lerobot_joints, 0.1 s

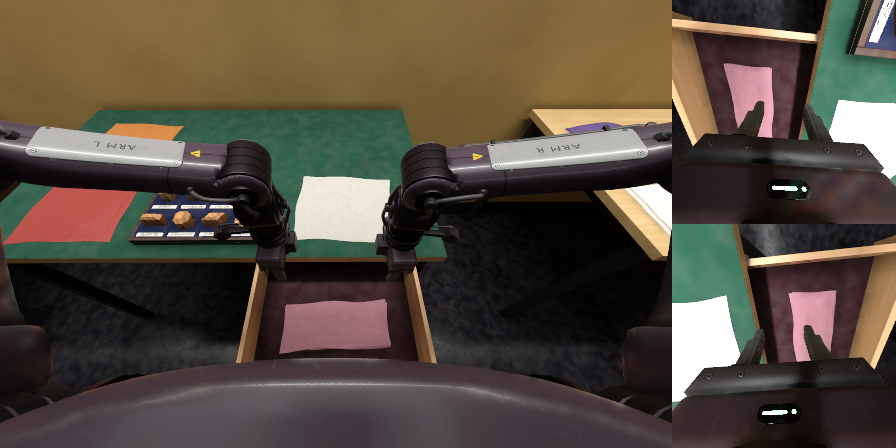R joints 106 37 -114 123 -71 3 83, 375 -127 872, 0 0 -100, -100 -1 0, 55. L joints 106 37 -114 122 -71 3 83, 379 127 874, -1 0 -100, 100 1 -1, 55. Torso joints 688. Base. Head 0 54. Camera 127 0 1389, 58 0 -82, 0 -100 0
{"right_j1.pos": 105.5, "right_j2.pos": 37.3, "right_j3.pos": -114.1, "right_j4.pos": 122.8, "right_j5.pos": -71.1, "right_j6.pos": 2.5, "right_j7.pos": 83.0, "right_grip.pos": 50, "left_j1.pos": 105.7, "left_j2.pos": 37.2, "left_j3.pos": -114.0, "left_j4.pos": 121.9, "left_j5.pos": -71.3, "left_j6.pos": 3.3, "left_j7.pos": 82.9, "left_grip.pos": 50, "t1.pos": 688.3, "forward.pos": 0.0, "left.pos": 0.0, "turn_left.pos": 0.0, "pan.pos": 0.1, "tilt.pos": 54.5}

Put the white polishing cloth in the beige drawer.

{"right_j1.pos": 106.7, "right_j2.pos": 35.9, "right_j3.pos": -114.4, "right_j4.pos": 114.7, "right_j5.pos": -71.2, "right_j6.pos": 5.9, "right_j7.pos": 77.1, "right_grip.pos": 50, "left_j1.pos": 106.2, "left_j2.pos": 34.1, "left_j3.pos": -113.9, "left_j4.pos": 112.6, "left_j5.pos": -71.3, "left_j6.pos": 6.5, "left_j7.pos": 76.6, "left_grip.pos": 50, "t1.pos": 688.4, "forward.pos": 0.0, "left.pos": 0.0, "turn_left.pos": 0.0, "pan.pos": -0.1, "tilt.pos": 54.5}
